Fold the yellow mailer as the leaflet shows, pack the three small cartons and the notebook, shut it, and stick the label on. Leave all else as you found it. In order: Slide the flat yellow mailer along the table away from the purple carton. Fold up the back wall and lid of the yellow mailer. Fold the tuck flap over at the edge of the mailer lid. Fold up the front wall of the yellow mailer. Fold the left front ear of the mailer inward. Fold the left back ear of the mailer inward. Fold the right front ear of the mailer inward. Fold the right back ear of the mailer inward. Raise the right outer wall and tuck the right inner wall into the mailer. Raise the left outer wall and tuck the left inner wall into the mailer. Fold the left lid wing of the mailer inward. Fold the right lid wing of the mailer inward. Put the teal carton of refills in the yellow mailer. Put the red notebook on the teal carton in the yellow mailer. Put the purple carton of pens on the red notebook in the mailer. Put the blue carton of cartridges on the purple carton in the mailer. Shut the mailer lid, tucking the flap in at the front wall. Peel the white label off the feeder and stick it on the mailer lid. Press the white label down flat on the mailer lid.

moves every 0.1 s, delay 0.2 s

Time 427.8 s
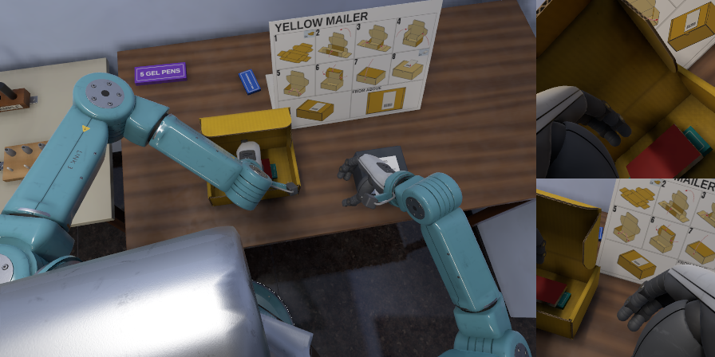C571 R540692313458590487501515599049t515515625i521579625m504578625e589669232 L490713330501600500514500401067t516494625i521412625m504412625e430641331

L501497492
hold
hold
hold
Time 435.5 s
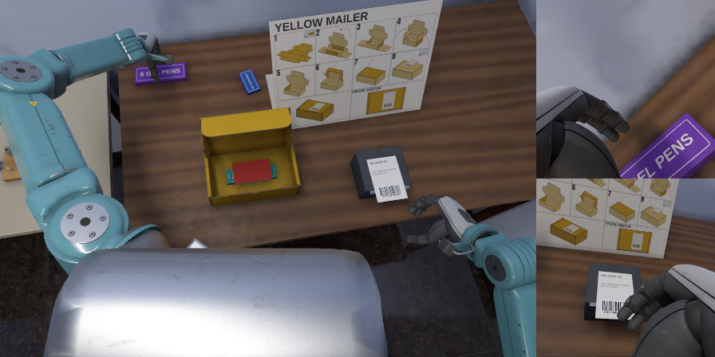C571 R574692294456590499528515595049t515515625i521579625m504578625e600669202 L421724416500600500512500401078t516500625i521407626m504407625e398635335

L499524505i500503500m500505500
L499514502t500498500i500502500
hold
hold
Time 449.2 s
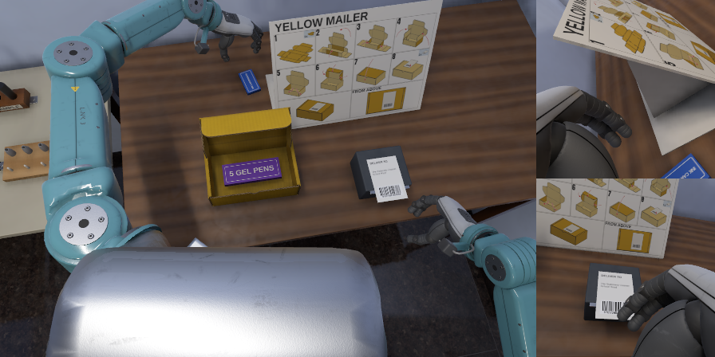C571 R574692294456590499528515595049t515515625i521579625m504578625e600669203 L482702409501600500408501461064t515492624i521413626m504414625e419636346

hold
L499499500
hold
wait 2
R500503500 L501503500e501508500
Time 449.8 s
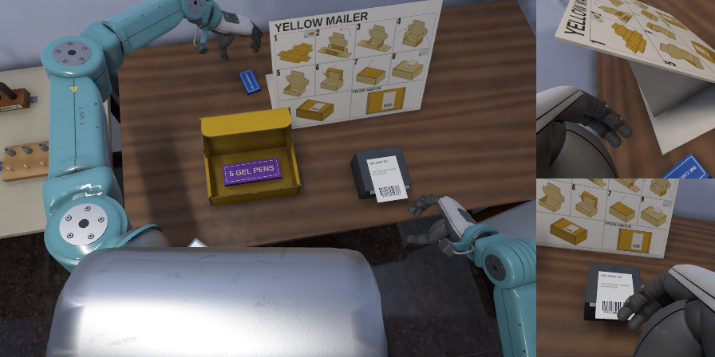C571 R574692294456590499528515595049t515515625i521579625m504578625e600669203 L481702409501600500408501461064t515492625i521413626m504414625e419636346

R500510500e500509500 L501511500e500525498
R500519500e501518501 L500520500499501501500e499540497
R500525501e502524501 L499526500e499547497
R501527501e502525500 L500527501e499546497
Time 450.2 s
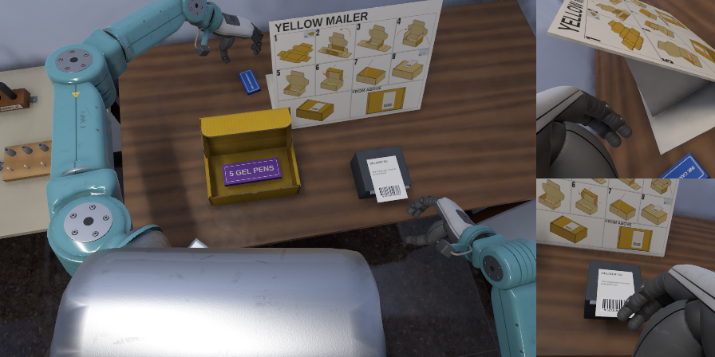C571 R574695293456590499528515595049t515515625i521579625m504578625e600670202 L482705409501600500408501462064t515492625i521413626m504414625e419640345

R500524500e502524500 L500524501e499543497
R500519499e504522501 L500518500e499539498
R500510499e505517502 L500509500501499500500e498532498
Le499519498
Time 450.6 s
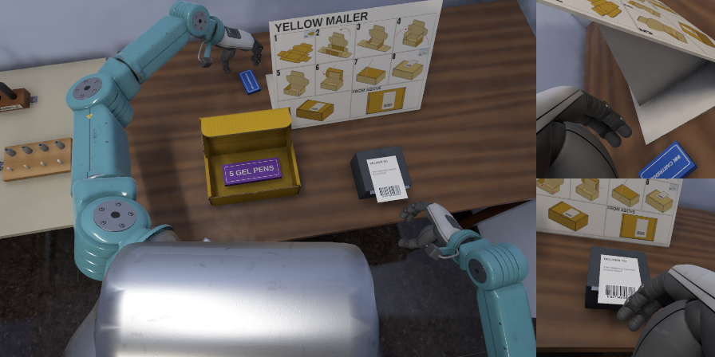C571 R574706294456590499528515595049t515515625i521579625m504578625e601681203 L481716409500600499407500462064t515492625i521413626m504414625e419659344

R500499500
hold
hold
hold
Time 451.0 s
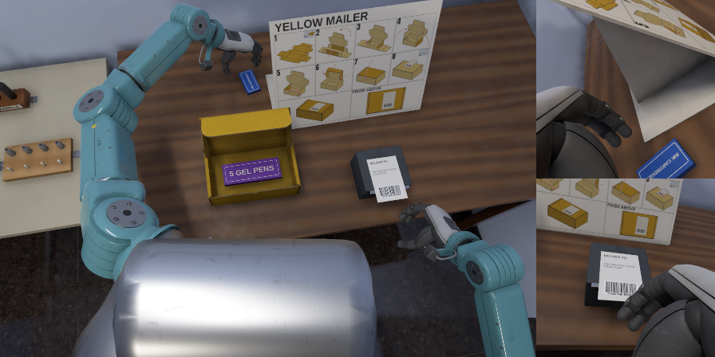C571 R574707294456590499528515595049t515515625i521579625m504578625e602685203 L481717409500600501408500461064t515492625i521413626m504414625e418668343

L500501500500500499500
hold
hold
hold
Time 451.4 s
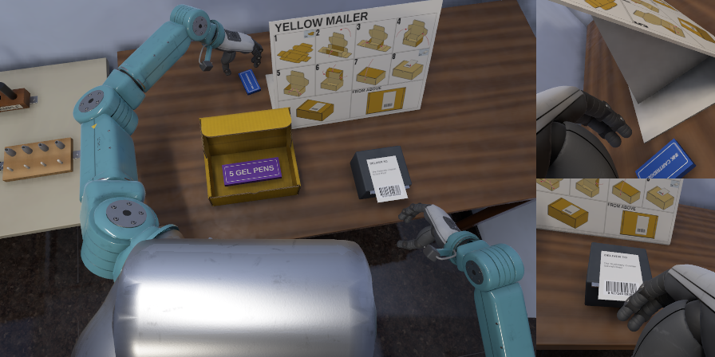C571 R574707294456590499528515595049t515515625i521579625m504578625e602685203 L481717409501600500408501461064t515492625i521413626m504414625e418668343

L504514502t500497500i500504500m500504500
L508527504t500496500i500502500m500501500
L511536505t500498500m500502500
L510536505t500498500i500501500m500501500
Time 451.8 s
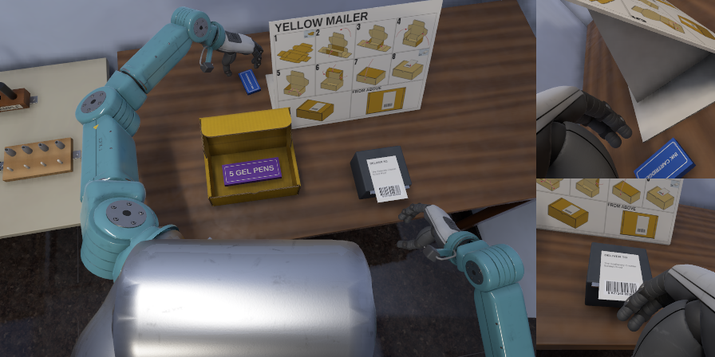C571 R574707293456590499528515595049t515515625i521579625m504578625e602685203 L482721410501600500408501461061t515491625i521415626m504415625e419669343

L508532503t500494500i500504500m500503500
L505525502500500500500t500499500i500501500m500501500
L502514501t500501500
L501505500t500503500
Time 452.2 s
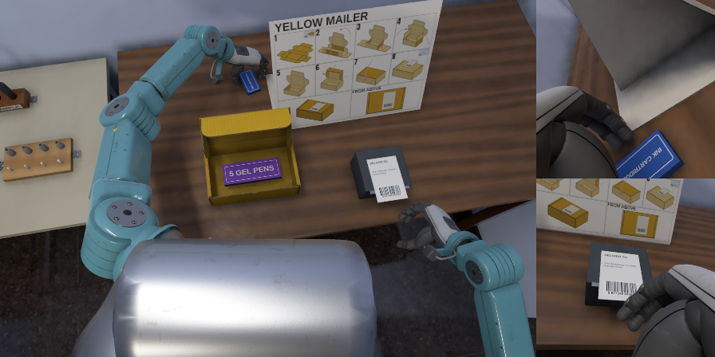C571 R574707294456590499528515595049t515515625i521579625m504578625e602685203 L486735411501600500408501461054t515487625i521418626m504417625e428674343

hold
hold
Lt500502500
Lt500496500i500505500m500505500
hold
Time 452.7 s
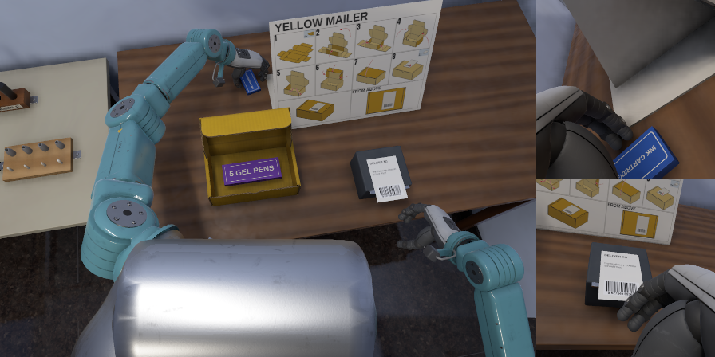C571 R574707294456590499528515595049t515515625i521579625m504578625e602685203 L487737411501600500408501461056t515488624i521417626m504417625e431675343

Lm500505500
Lt500496500i500505500m500505500
Lt500496500i500506500m500505500
Lt500495500i500506500m500505500
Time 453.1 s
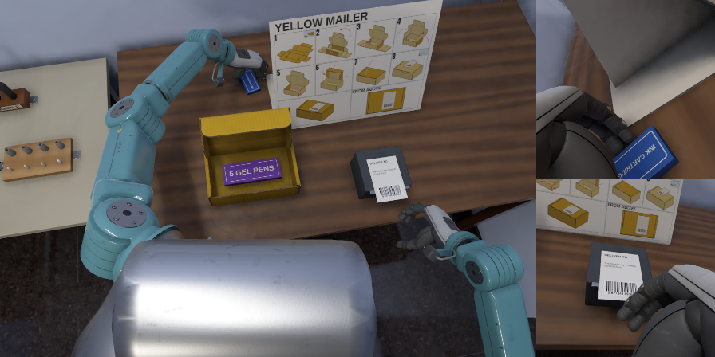C571 R574707294456590499528515595049t515515625i521579625m504578625e602685203 L486737411501600500408501461049t515486625i521421626m504422625e430675343

Li500506500m500505500
Lt500495500i500506500m500505500
Lt500499500i500506500m500505500
Lt500497499i500503499m500501499
